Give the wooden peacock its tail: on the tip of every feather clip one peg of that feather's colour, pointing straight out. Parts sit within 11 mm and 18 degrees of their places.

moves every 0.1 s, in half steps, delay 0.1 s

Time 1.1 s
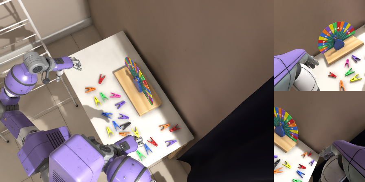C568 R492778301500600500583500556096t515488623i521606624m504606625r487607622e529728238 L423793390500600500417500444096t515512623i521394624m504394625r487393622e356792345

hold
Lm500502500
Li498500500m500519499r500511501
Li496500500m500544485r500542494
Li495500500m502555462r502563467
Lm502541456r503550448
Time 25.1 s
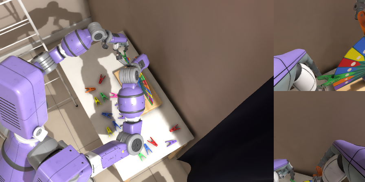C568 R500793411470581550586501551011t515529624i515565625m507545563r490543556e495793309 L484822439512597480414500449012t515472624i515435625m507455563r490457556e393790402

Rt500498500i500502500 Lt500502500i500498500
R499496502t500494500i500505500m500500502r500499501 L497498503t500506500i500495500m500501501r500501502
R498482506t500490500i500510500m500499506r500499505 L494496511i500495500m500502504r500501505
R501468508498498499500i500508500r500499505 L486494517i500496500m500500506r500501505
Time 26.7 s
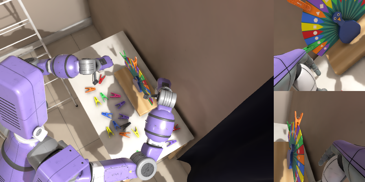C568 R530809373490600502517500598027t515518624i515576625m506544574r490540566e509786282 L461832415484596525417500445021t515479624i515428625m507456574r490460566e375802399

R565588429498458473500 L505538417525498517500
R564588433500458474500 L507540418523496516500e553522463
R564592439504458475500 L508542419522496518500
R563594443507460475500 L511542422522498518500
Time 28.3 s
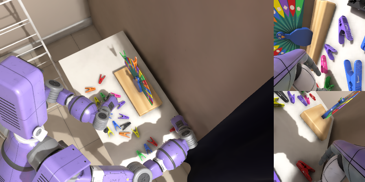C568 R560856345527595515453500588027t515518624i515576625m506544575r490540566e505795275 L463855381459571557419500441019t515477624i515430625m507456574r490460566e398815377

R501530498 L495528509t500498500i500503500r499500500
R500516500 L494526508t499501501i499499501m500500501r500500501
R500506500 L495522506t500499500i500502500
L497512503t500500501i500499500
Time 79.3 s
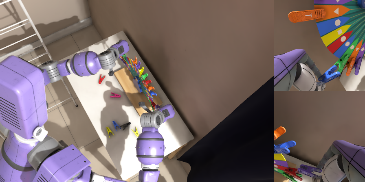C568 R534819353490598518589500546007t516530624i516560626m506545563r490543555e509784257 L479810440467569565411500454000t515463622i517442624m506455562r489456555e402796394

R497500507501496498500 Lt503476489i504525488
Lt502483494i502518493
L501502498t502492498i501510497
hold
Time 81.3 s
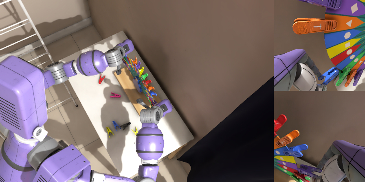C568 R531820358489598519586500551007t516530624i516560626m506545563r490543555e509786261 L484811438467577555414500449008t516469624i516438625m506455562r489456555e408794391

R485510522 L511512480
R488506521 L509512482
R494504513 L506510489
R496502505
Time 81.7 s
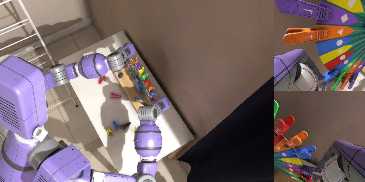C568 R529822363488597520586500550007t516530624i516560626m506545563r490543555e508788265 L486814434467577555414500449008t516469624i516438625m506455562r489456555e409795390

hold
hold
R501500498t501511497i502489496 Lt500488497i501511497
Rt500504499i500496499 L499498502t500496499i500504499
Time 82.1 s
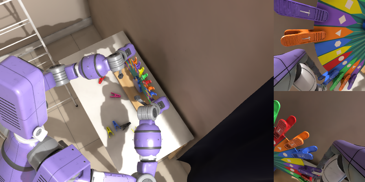C568 R528822363488597520586500550007t516530624i516560626m506545563r490543555e508788266 L486814434467577555414500449008t516469624i516438625m506455562r489456555e410795389

Rt500499500i500501500 Lt500501500i501500500
Li500500499
Rt500500499i500500499 Lt500501500i500499500
R501498498t501499499i500501499 L500498503t500501500i500499500
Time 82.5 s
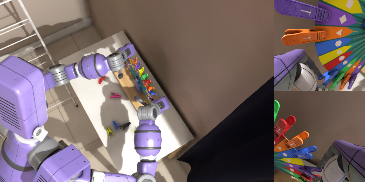C568 R529822363488597520586500550012t515527624i515563626m506545563r490543555e508788265 L486814434467577555414500449012t516472625i515435626m506455562r489456555e410795389

R506496489t500496500i499506500m500500502r500499502 L493492512t500505500i500496500m500500502r500501502
R509492479t500489500i500514499r500499505 L480484522500502500500t499511499i500489499m500503504r500502505
R496490463t499489501i500513500m500499507r500497506 L448482520497504497500t500511499m500501506r501503506
R477492448498498499500t499494501i500508500m500500506r500498506e500480449 L416486512491508495500t500506500m500500506r501502507e417522536
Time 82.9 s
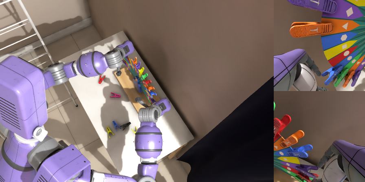C568 R530821359488597520586500550024t516519624i515572625m506545565r490542559e508787263 L483811437468577555413500450022t515479624i515427625m506457565r489458559e408795391

R452502448497498495500t499500500i500502500m500500506r500499505e497484449 L393496509485514493500t500502500i500498500m500500506e387528538
R433512456495498493500t500502500m500500505r500500504 L383508509479522491500m500500506r500500504
R423522471493498492500i500499500 L381526507470528489500
R421530483492498491500 L389540504463534488500
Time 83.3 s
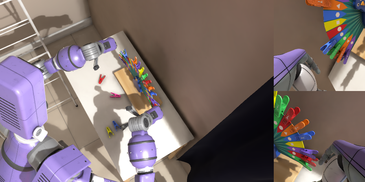C568 R519822349492598518586498551028t515517624i515577625m506544573r490540565e508785253 L461812439480585548408500462028t515483624i515423625m506457573r490460565e386801398

R421536496493498489500 L413552497460536489500
R422540501495498491500 L437560493456538491500
R425542507493500492500 L466566488454540494500
R426546510493500492500 L491574482454540496500
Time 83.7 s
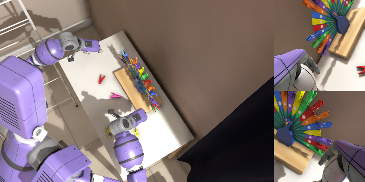C568 R502830348499599514585494553028t515517625i515576625m506544574r490540566e505792255 L444824437497597524401499489028t515483624i515423625m506456574r490460566e360804398

R429550512493498489500e475548544 L516580477453538501500
R433554513493498489500e473546543 L535582469456538503500
R439560512495498491500e469546539 L552582464459538506500
R451560510495500493500 L553576466465532508500
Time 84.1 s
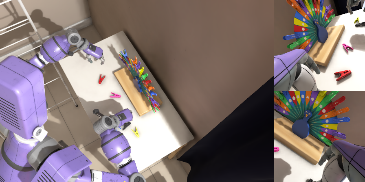C568 R487841350506599509584490554028t515517625i515576625m506544574r490540566e499803265 L449842430498600491402500518028t515483624i515423625m506456574r490460566e367804398

R469550506497500495500 L538560472477522507500
R485538503 L519544479486514504500
R494520501 L505522491
L501508496
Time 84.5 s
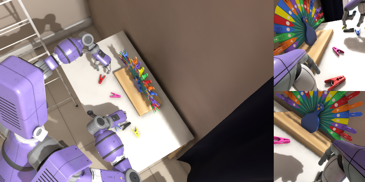C568 R481851351510599507583488554028t515517625i515576625m506544574r490540566e493809269 L456853424492597476406500534028t515483624i515423625m506456574r490460566e384802397

hold
hold
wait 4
R499498502
hold
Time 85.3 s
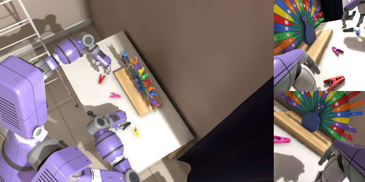C568 R481851351509599507583488554028t515517625i515576625m506544574r490540566e493810268 L456853424492597476406500533028t515483624i515423625m506456574r490460566e385802397

hold
hold
R503518500498498499500 L498518496
R503534500 L496536489
R501532498 L496538486
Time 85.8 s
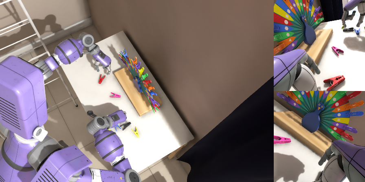C568 R481852352510599507583488555028t515517625i515576625m506544574r490540566e493810268 L456855424492597476406500533028t515483624i515423625m506456574r490460566e385802397

R500520500 L496530489500502500500
R495510506 L497518495
R490508515
R487508523e493506528
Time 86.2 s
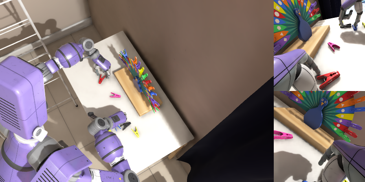C568 R481857352510599506583488555028t513518624i515576625m506544574r490540566e492811268 L455861421491597476406500534028t515483624i515423625m506456574r490460566e385805395

R483506527t503499500
R481506531t504499500
R480506535t505498501
R478506537t505498501
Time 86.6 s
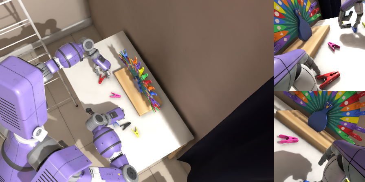C568 R478857358510599506583489555027t512519624i515576625m506544574r490540566e490813275 L455861421491597476406500534028t516483624i515423625m506456574r490460566e385804395

R477506538t505498501
R476506540
R476506540t505497501e482506542
R477506538 Lt499500501
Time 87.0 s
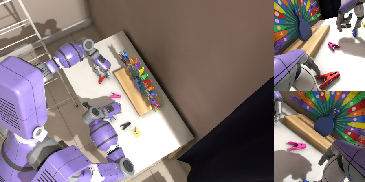C568 R473857366509599506583489555027t514519624i515576625m506544574r490540566e486815283 L455861421491597476406500534028t515483624i515423625m506456574r490460566e385804395

R480506535
R481508531
R482508529
R484508526
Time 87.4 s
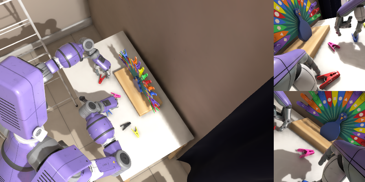C568 R469857373509599506583489555028t515517625i515576625m506544574r490540566e482816291 L455861421491597476406500534028t515483625i515423625m506456574r490460566e385804395

R488508521
hold
R496508505 Lt498500499
Rt504498500
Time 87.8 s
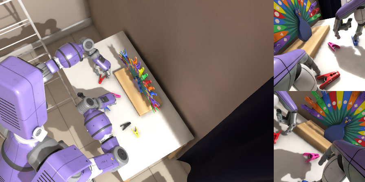C568 R466857377509599506583489555028t515517625i515576625m506544574r490540566e479816295 L455861421491597476406500534028t515482625i515423625m506456574r490460566e385804395

hold
R500506500 Lt499497500i500502500
R500498500 Lt500495500i500504500
R501488498 Li500504500
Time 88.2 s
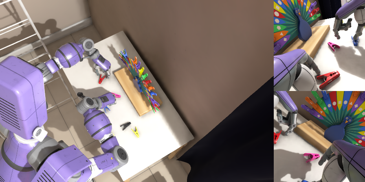C568 R466857377509599506583489555028t516517624i515576625m506544574r490540566e479816295 L455861421491597476406500534027t515483624i515424625m506456574r490460566e385804395

R501472498t499499500e509492505 Li500504500
R502460494504500501500t497501500e514490501 Lt500495500i500504500
R505460478508500506500t497501500e522494476 Li500504500
R508464461513500513500t498501500e527498450 Lt499495500i500504500
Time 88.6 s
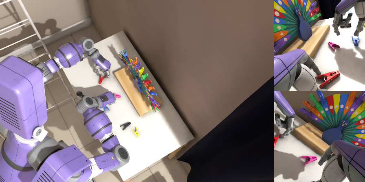C568 R466851377510599508583488555029t517516625i515576625m506544574r490540566e481815295 L455861421491597476406500534023t516480624i515429625m506456574r490460566e385804395

R511476448516500515500e529498429 Lt499495500i500504500
R509486443516500515500 Lt499494499i500504500
R511492445516500515500 Lt499494499i499504500
R512494443516500515500 L500500500t499494500i499504500
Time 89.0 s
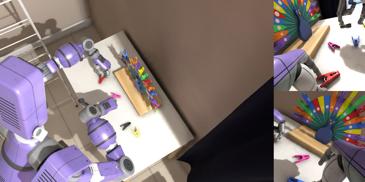C568 R468846367499598518584490554028t516517624i515576625m506544574r490540566e487815281 L455861421491597476406500534017t516477625i516433625m506456574r490460566e385804395

R511498442517500514500 L500484500t499496500i500504500
R511500442517500514500 L502462501500498500500t500501500i500501500
R510502439516502515500e518464404 L506430505508488496500t501489497i502513496m500500499r500500499
R509504441516502515500e516456410 L514406508518476494500t503476492i504524491m500500497r500500497
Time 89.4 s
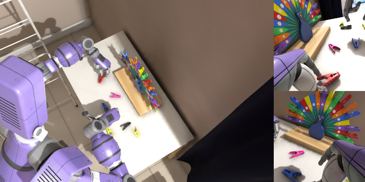C568 R470845355489595531585493553028t516517624i515576625m506544574r490540566e490811261 L455857422491597476406500533013t515474625i515435626m506456574r490460566e383804396

R508508442517500514500 L523392516527466496500t504467487i506531486
R509510443516500513500 L534384522532458495500i505527487m500500497r500500497
R511510448516502513500 L541382525537454496500t503473489i505524488m500500497r500500497
R509512451516502513500 L546384526538452500500i505525488m500500497
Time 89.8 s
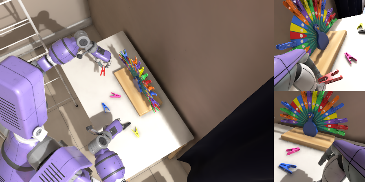C568 R471846343479589542586496551028t515517624i515576625m506544574r490540566e493801242 L460835425498600493401499510000t516465622i516444623m506456571r490459563e375804398

R506514454516500513500 L551394526539452503500m500500497r500500497
R507518457514500514500 L561400526539452506500t504474488i505525487m500500497
R506522464514502514500 L570412525538452510500t503476490i504522489m500500497r500499497
R501526473514502511500 L572430522534454515500t504474488i505525487m500500497
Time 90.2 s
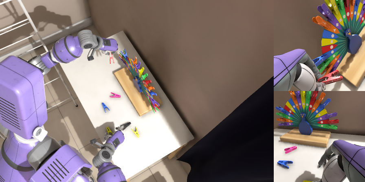C568 R473848333471581552586498550028t515517624i515576625m506544574r490540566e493790229 L471811432494597522403500474000t515465623i516444624m507456567r490459559e386796401

R500526484509500508500 L567462513526466513500m500500497r500499498
R499522494505500504500 L555488505517480508500m500499498r500499498
R497512500 L529504503507492503500m500499498
Lt504477490i504523489r500499499
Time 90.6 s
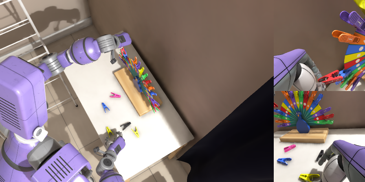C568 R473853329467575558587500550028t515517624i515576625m506544574r490540566e491788225 L484801436479591536413500450000t515465623i517444624m507456564r490458556e405786399

L500502500t504480492i504520491
Lt503488496i502512495m500499499r500499499
Lt502491497i501509496
hold
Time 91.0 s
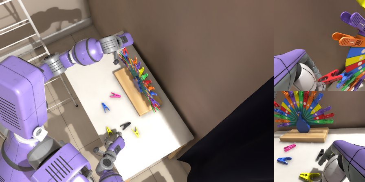C568 R472854329467575558587500550028t515517624i515576625m506544574r490540566e490789225 L485801436478590537414500450001t516465623i516443624m507455562r490457555e406785398

R500510503 L503504497497500497500i502510496m500501500r500500501
R497526507502500501500 L506510492491498495500
R494536511e490528512 L508514486489500494500
R494536511 L508516483
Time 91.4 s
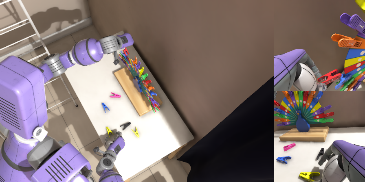C568 R472856330467574558587500550028t515517624i515576625m506544574r490540566e489791225 L486802435480592534414500449005t517468623i516441625m507455562r490457555e407786398

R497526507 L509518482498500499500
L512518482
L508514486
Rt499501500 L503508493
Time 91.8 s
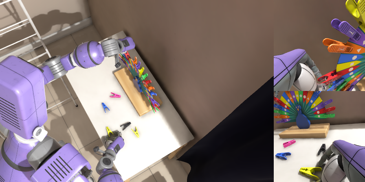C568 R471861332467574558587500550028t516517625i515576625m506544574r490540566e488795227 L488806431481593532414500449005t517468623i516441625m507455562r490457556e407788396

hold
Rt498501500 L500500500
hold
Rt499505500i500495500 Lt501494498i501506498
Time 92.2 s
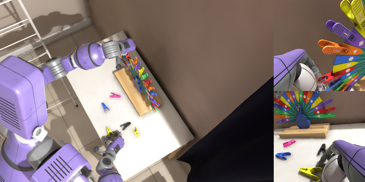C568 R471861332467574558587500550028t516517625i515576625m506544574r490540566e488795227 L489807430481593532414500449005t517468623i516441625m507455562r490457556e408789395

L500498503t500499500i500501500
Rt499505500i500495500 Lt500501500i500499500
Rt499505500i500495500
Rt499505500i500495500 Lt501499499i500501499
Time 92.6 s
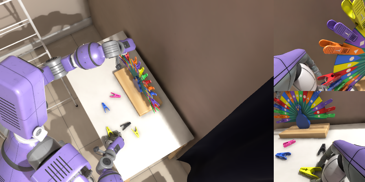C568 R471861332467574558587500550022t516521625i515572626m506544574r490540566e488795227 L489807431481593532414500449012t516473624i516437625m507455562r490457556e408789395

Rt499505500i500494500 Lt501500499i500500499
Rt498506500i499494500 L495494506t500507500i500492500m500501504r500502504
Rt499506500i500494500 L489484517t499511500i499486500m500502507r500503506
Rt499506499i500493499 L470474509496500499500m500501509r500503507
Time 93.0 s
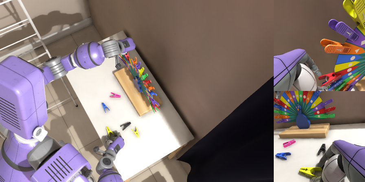C568 R471861332467574558587500550014t516527625i515567626m506544574r490540566e488795227 L488806432481593532414500449017t516476624i516432625m507456564r490458558e407788396

Rt499502499i500496499 L443472485491500495500t499505500i499494500r500501506
R497494500t500514496i502486496m500500499r500500499 L432482451485500490500t500501500i500499500m500499505
R497478500t501526491i504474490m500500497r500500497 L438494417479500488500i500501500r500500502
R507454503497500497500t503530488i505471487 L459510395474502487500r500500501
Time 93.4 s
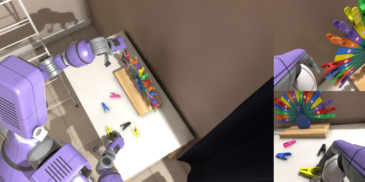C568 R471860332467574558587500550010t516529624i515564626m506544573r490540565e488795227 L477801425487596524414501449029t515483624i515423625m507456573r490460565e400792398

R523432506493500497500t502521493i504479492m500500497r500500497 L479524388474502487500
R541420513489500494500t501513496i502488496m500500497r500500497 L495534388472500487500
R559416519486500492500m500500497 L506544387472500487500
R571418524483498489500t502517494i502483494m500500497r500500497 L516550390473500486500e494550454
